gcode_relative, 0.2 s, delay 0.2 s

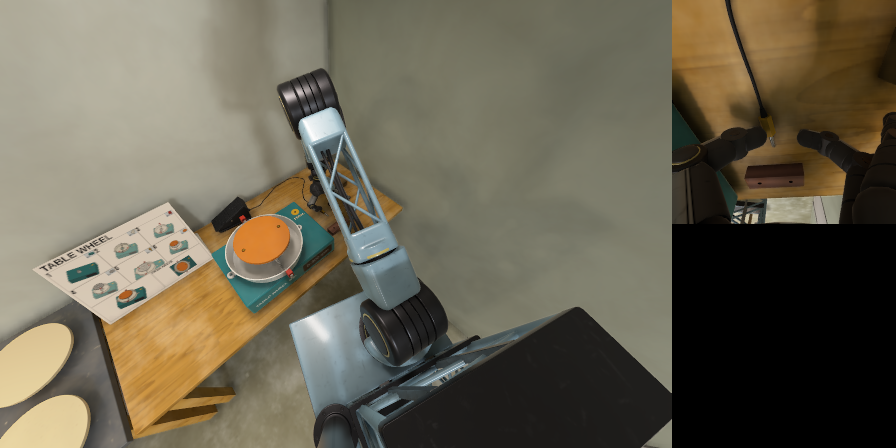R 715 -75 745, -18 -5 -98, 20 -98 2, 37, tips 0 -33 158, 30 124 157, 0 26 160, -30 125 157. Camera 8 174 1626, 54 -23 -81, -40 -92 0

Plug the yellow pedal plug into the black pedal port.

G91 G1 X-0.9 Y2.5 Z0.2 A0.2 B-0.5 C1.8 S29.4
M100 (thumb) 0.0 -0.1 0.4
M100 (middle) 0.0 -1.8 -0.3
